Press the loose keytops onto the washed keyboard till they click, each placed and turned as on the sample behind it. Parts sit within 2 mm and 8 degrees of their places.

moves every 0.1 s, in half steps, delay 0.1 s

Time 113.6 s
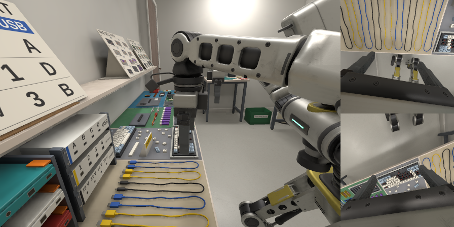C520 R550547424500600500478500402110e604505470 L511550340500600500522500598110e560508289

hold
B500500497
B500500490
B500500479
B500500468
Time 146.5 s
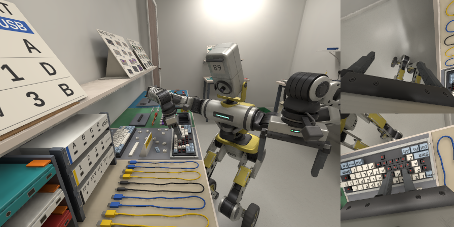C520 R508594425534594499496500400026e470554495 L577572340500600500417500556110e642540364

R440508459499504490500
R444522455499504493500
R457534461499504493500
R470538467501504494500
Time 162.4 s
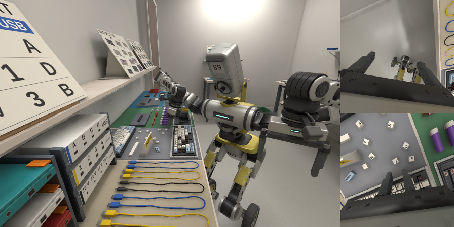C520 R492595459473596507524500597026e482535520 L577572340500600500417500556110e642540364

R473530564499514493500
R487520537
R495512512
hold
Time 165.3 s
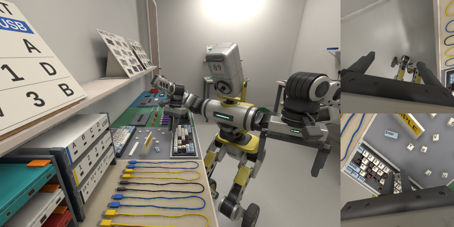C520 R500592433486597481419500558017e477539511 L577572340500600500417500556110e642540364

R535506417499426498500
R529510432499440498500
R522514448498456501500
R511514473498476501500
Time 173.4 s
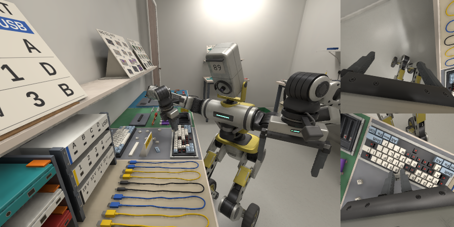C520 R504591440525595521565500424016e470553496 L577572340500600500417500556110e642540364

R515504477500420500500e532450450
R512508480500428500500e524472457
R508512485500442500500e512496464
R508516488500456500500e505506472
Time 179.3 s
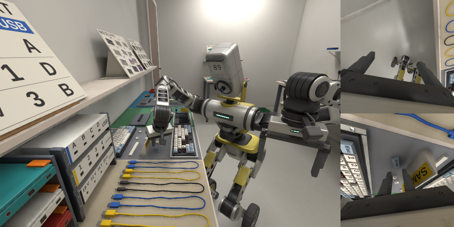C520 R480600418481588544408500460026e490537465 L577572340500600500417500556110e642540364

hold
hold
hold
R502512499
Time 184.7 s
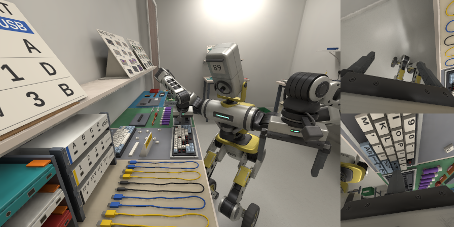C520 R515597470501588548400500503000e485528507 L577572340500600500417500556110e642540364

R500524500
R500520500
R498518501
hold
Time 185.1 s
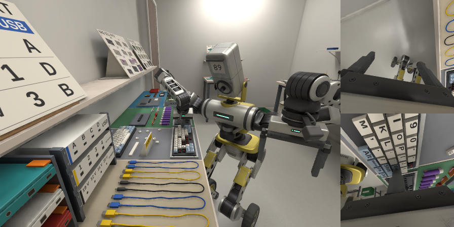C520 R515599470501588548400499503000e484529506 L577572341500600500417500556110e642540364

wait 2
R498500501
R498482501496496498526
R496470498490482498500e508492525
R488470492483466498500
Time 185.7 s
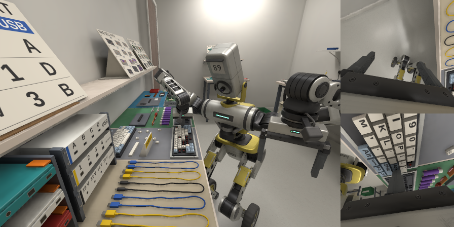C520 R514597470501588548400500502007e484529507 L577573340500600501417500556110e642540364

R467480476473450496500
R447492455468436493500
R432502440466424487500e470550533
R424510428465416480500e466560531
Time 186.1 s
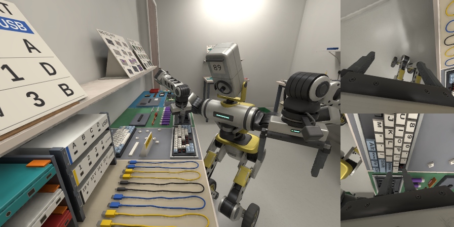C520 R508593465490595529406500466026e482533514 L577572340500600500417500556110e642540364

R428516417468412474500e463562512
R436520408473412471500e466554487
R444522414479418468500e472546469
R449522426484424469500e475538458
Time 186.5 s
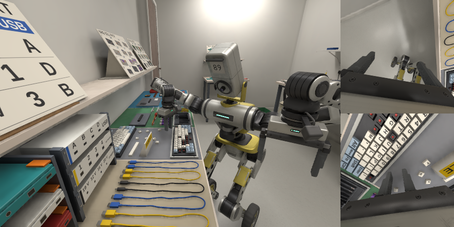C520 R492596447500600501446501416026e475546517 L577572340500600500417500556110e642540364

R454520442490436472500e480528451
R463518455495452478500
R481514477498474488500
R494510492
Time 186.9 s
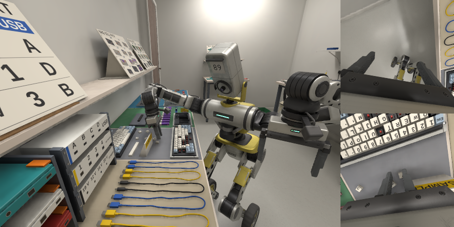C520 R482600434522597498491500400026e470552507 L577572340500600500417500556110e642540364

R500504500
R500502500500500500500
hold
hold
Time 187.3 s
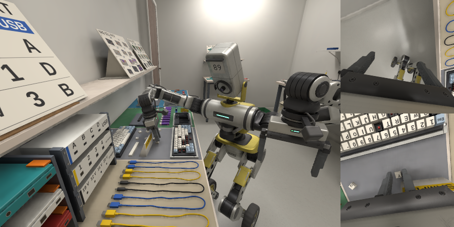C520 R481602433524597499495500400026e470553506 L577572340500600500417500556110e642540364

R503512500
R504522502500498500500
R501520502
R500514500
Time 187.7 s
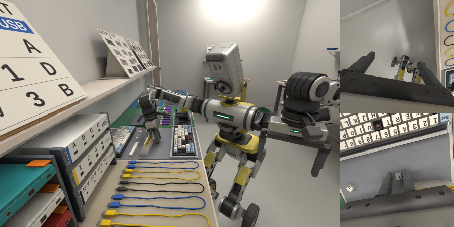C520 R481605433524597499496500400026e470554506 L577572340500600500417500556110e642540364

hold
R500502500
R500500500500500500489
hold
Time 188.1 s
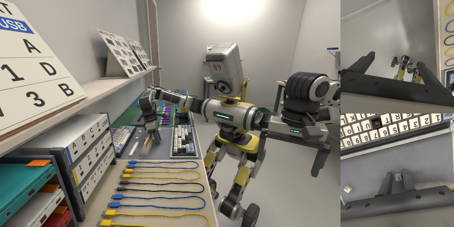C520 R481606433524597499496500400026e469555506 L577572340500600500417500556110e642540364

hold
R500500500500500500497
R500498500
R500488500
R504474499
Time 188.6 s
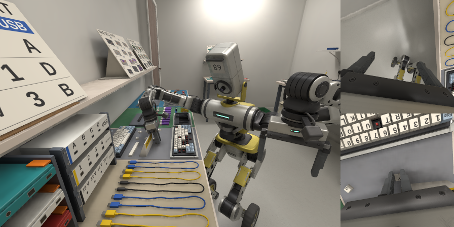C520 R481605433524597499496500400017e469555506 L577572340500600500417500556110e642540364

R523464502
R545460504
R564462504
R575468505e513472500
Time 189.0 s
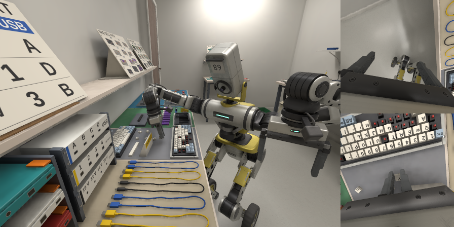C520 R490596434524597499496500400017e471551506 L577572340500600500417500556110e642540364

R579478507
R579488507
R570500506
R556508505
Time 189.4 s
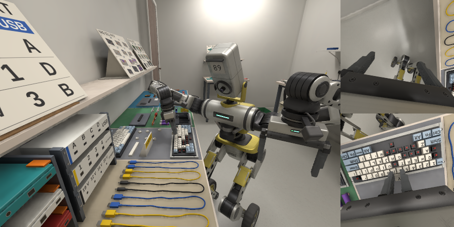C520 R507594435523597499496500400017e473546505 L577572340500600500417500556110e642540364

R531512503
R508512501
R500508500500498500500
hold
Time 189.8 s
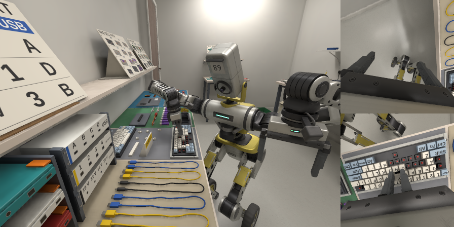C520 R511596436524597499496500400017e473546504 L577572340500600500417500556110e642540364

hold
hold
R500510500
R502518499
R500516500
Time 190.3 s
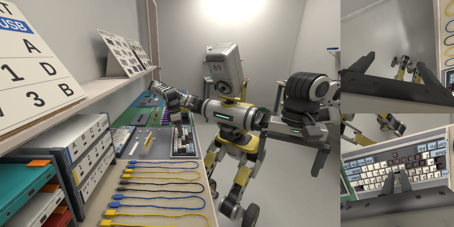C520 R511597436523597499497500400017e473546504 L577572340500600500417500556110e642540364

R500512500
hold
R500502500500500500505
hold
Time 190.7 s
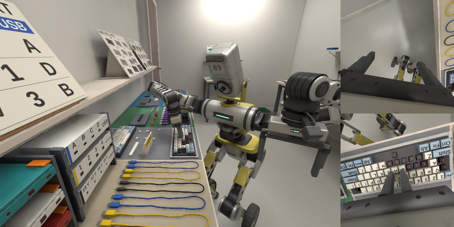C520 R511599436524597499497500400017e472548503 L577572340500600500417500556110e642540364

hold
hold
R500498500
R500490500
R498484501e505488503
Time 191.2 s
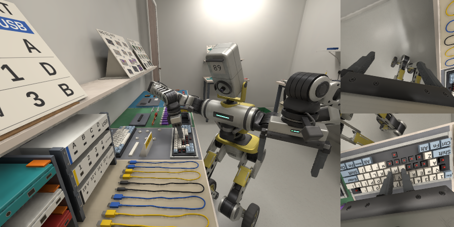C520 R511599436524597499497500400022e472547503 L577572340500600500417500556110e642540364

R498488501
hold
hold
R500500500500500500478
hold
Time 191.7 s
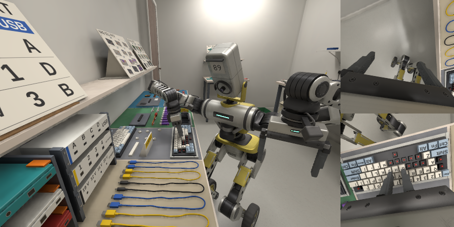C520 R511597436524597499497500400022e473546504 L577572340500600500417500556110e642540364

hold
hold
R500502500
R500510500
R500520500
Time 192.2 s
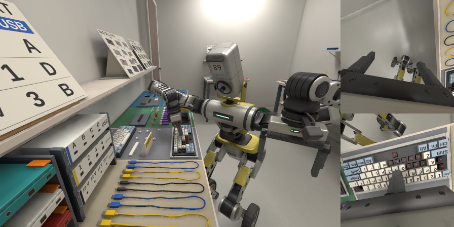C520 R511597436524597499497500400000e473546504 L577572340500600500417500556110e642540364

R500524500
R501522502
R501522502
R501522502502500499500
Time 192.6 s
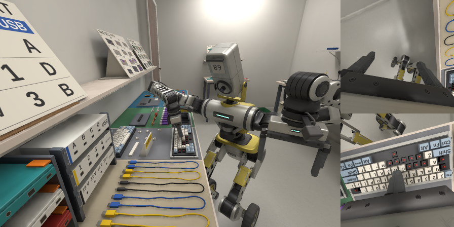C520 R511600436523597498497499400000e472547504 L577572341500600500417500556110e642540364

hold
hold
R501502502
R500482503502502499526
R497468505500514497500
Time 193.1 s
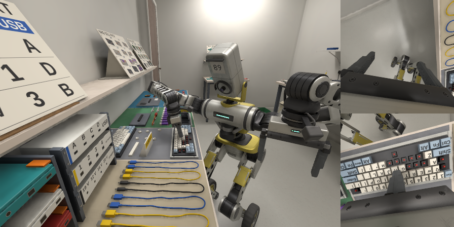C520 R511599436523597499496500400000e472547504 L577573340500600500417500556110e642540364

R491466510499528493500
R469478528498542488500e503510566
R449490551497554487500
R434504571495560488500
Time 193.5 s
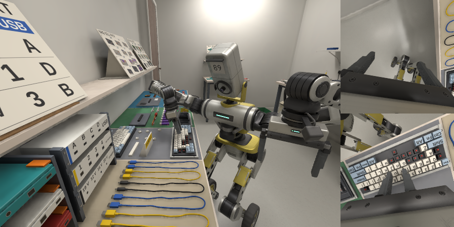C520 R506593440528595491471500404026e473550518 L577572340500600500417500556110e642540364

R423514580494564489500
R420520582494564489500
R423524582492560491500
R432524572494552492500
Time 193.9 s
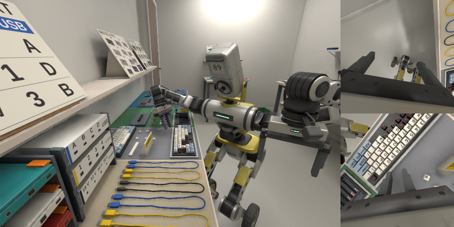C520 R489596458528592472430500429026e480570545 L577572340500600501417500556110e642540364

R446522558496540495500
R467518533499522498500
R488512510
hold
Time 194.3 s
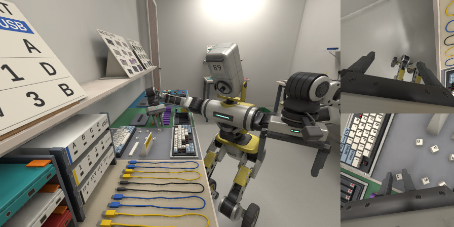C520 R480600468523590463415500448026e486578553 L577572341500600500417500556110e642540364

hold
hold
R503512500
R503522500498498501500
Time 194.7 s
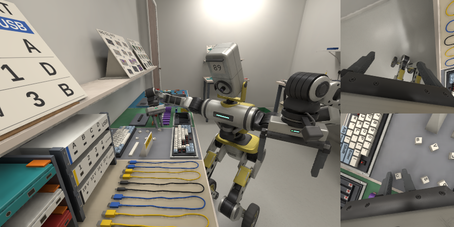C520 R480601468523590463415500448026e486578553 L577572340500600500417500556110e642540364

R500520500
R500514500
hold
R500502500500500500489
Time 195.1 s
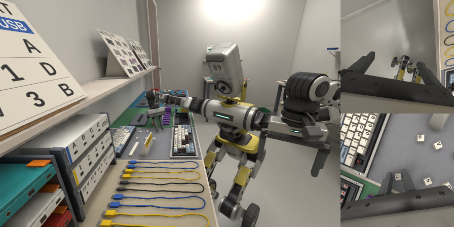C520 R480605468523590463415500447026e487580554 L577572340500600500417500556110e642540364

hold
R500500500500500500497
hold
R500498500
R500488500
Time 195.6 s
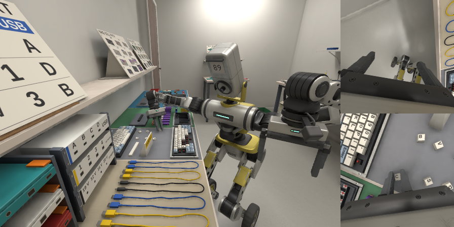C520 R480605468523590463415500447017e487580554 L577572340500600500417500556110e642540364

R500476497500502500500
R508464485503516500500
R517458473503532500500
R525460461501548502500
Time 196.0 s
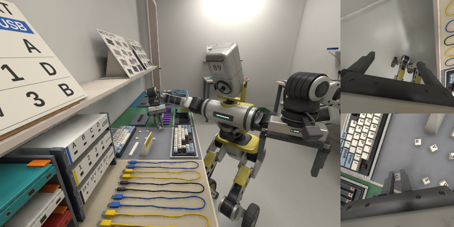C520 R481599466519590462411500455017e485578552 L577572340500600500417500556110e642540364

R533466452503562500500
R539472444503572500500e476442462
R541478443503578500500e476420447
R542484441502580499500e479406431
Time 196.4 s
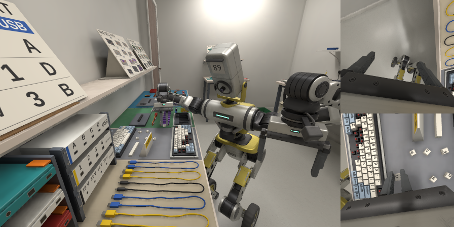C520 R490591453495592460400499509017e480564543 L577572340500600500417500556110e642540364

R544490440500582497500e485396413
R545494442500584497500e498388395
R548496445499586498500e518384381
R548500445497586500500e539390369
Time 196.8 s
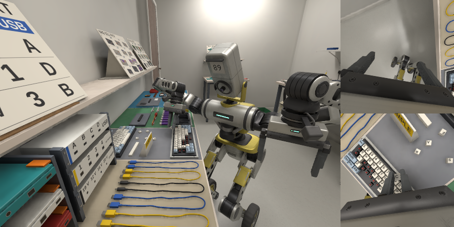C520 R500590441473592471425499566017e480539520 L577572340500600500417500556110e642540364

R550504445497586503500e556402365
R550508448497582503500e567422368
R547512456497574503500e569446383
R540514464498562501500e562466402
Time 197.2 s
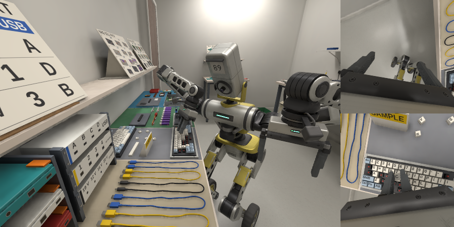C520 R509591430460591488471500596017e490524497 L577572340500600500417500556110e642540364

R533516470500548503500
R520516481500534503500
R509516492
R502512499
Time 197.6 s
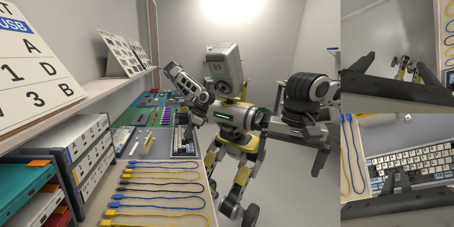C520 R516595425456590502504500600017e501519479 L577572340500600500417500556110e642540364

hold
hold
hold
R500506500
R499514498
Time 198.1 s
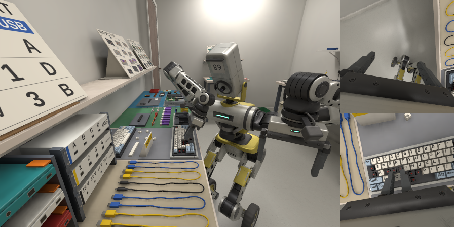C520 R516596425456590501503500600017e501519479 L577572340500600500417500556110e642540364

R499516498
R500512500
hold
R500502500499500498505
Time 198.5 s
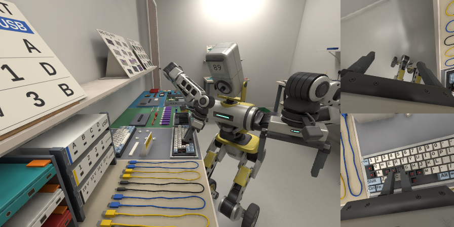C520 R515599425456590502503500600017e501520477 L577572340500600500417500556110e642540364

hold
R500498500500500500503
R500490500
R500484500
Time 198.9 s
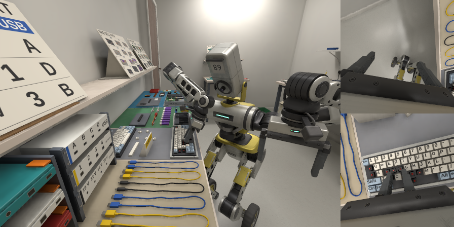C520 R515598425457590501503500600025e501520478 L577572340500600500417500556110e642540364

R500488500
hold
hold
hold
R500500500500500500475
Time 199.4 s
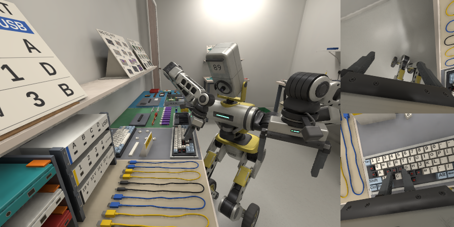C520 R515596425457590501503500600025e501520479 L577572340500600500417500556110e642540364

hold
hold
hold
R500506500
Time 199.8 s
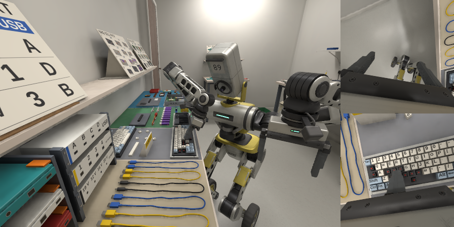C520 R515596425457590501503500600000e501520479 L577572340500600500417500556110e642540364

R500516500
R500522500
R500524500
R500522503
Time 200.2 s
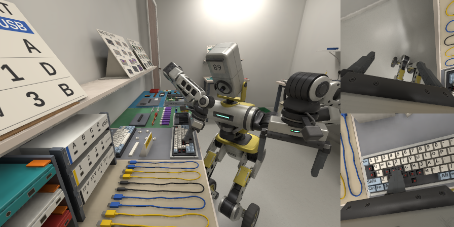C520 R515599425456590501503501600000e501520477 L577572341500600500417500556110e642540364

hold
hold
hold
R500500500
R498484501503496497526
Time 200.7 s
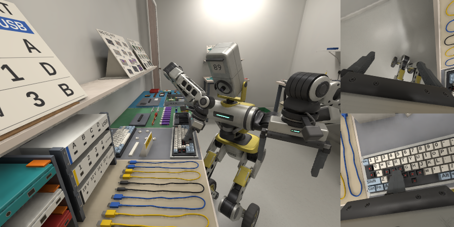C520 R515599425456590500503501600000e501520477 L577572341500600500417500556110e642540363

R497470503500484500500
R493470504500468500500
R476478509500448500500
R459484516500434500500
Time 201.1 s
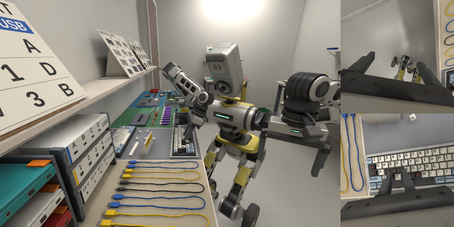C520 R515594425456590496490500600026e498520482 L577572340500600500417500556110e642540364

R447492524500422500500
R436500527500416500500e425572622
R432506528500414500500e436590629
R433510529500416500500e451602622
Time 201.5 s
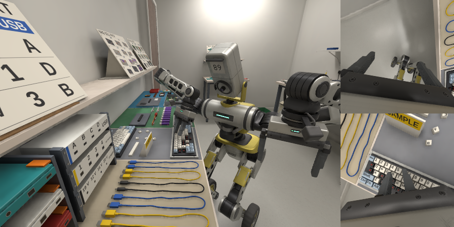C520 R503592430466590473438500578026e483531504 L577572340500600500417500556110e642540364

R435512528500420500500e469602607
R436516527500422503500e485594588
R436518527500424503500e497580568
R437520524501426502500
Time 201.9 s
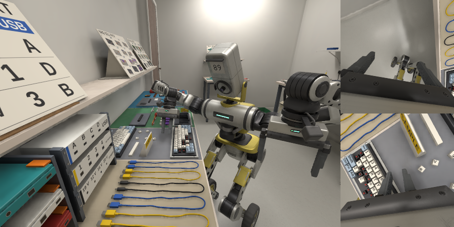C520 R489595436488590458404500528026e475553528 L577572340500600500417500556110e642540364

R443520519501430502500
R454516510500440500500
R469514503500458500500
R484512500500480503500
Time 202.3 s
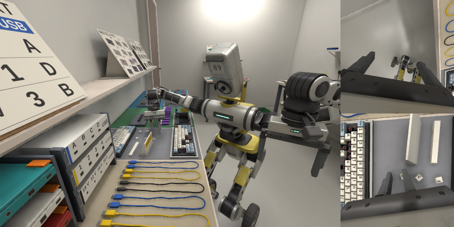C520 R477599440511590458403501477026e475563534 L577572340500600500417500556110e642540364

R497508500500494503500
hold
hold
hold
